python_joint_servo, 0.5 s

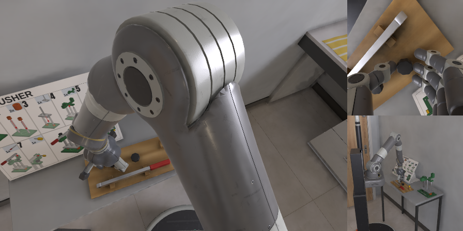R joints -28 43 20 115 -38 32 2, 397 344 41, 0 0 -100, 50 87 0, 32, tips 0 -29 176, 30 26 178, 0 26 178, -30 27 178. Torso joints 787. Base. Camera 169 170 804, 49 -8 -87, -4 -100 7
arm.servo_j([-0.497, 0.748, 0.347, 2.003, -0.667, 0.553, 0.040])
arm.gripper.move(0.032)
arm.move_thumb(0.000, -0.029, 0.176)
arm.move_index(0.030, 0.026, 0.178)
arm.move_middle(0.000, 0.026, 0.178)
arm.move_ring(-0.030, 0.027, 0.178)
torso.move(0.787)
base.move(0.000, 0.000, 0.000)

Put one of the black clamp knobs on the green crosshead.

arm.servo_j([-0.489, 0.730, 0.358, 2.008, -0.662, 0.568, 0.028])
arm.gripper.move(0.013)
arm.move_thumb(0.000, -0.016, 0.172)
arm.move_index(0.030, 0.017, 0.176)
arm.move_middle(0.000, 0.015, 0.176)
arm.move_ring(-0.030, 0.018, 0.176)
